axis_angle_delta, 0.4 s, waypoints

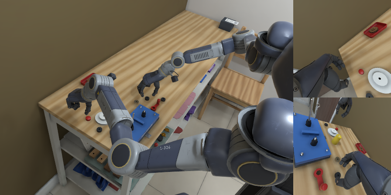R 489 -293 54, -1 0 -100, 84 54 0, 42, tips 15 18 124, 23 76 126, 6 75 125, -10 40 66, -21 39 60. L 663 21 106, 0 0 -100, -100 9 0, 39, tips 15 -20 124, 24 -73 125, 6 -74 125, -10 -40 66, -22 -39 59. Base. Camera 212 556 820, 24 -71 -66, -89 -43 15

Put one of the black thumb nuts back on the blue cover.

right position: 0.3 -1.2 -1.7; rotation: 0.02 -0.03 -1.00 3.0; gripper: 4.3; thumb: 0.0 -0.1 0.0; middle: 0.0 0.0 0.0; ring: 0.0 0.0 0.0; little: 0.0 0.0 -0.1
left position: 0.0 0.0 0.0; gripper: 3.8; thumb: 0.0 0.0 0.0; index: 0.0 0.0 0.0; middle: 0.0 0.0 0.0; ring: 0.0 0.0 -0.1; little: 0.1 0.0 -0.1
base: 0.0 0.0 0.0
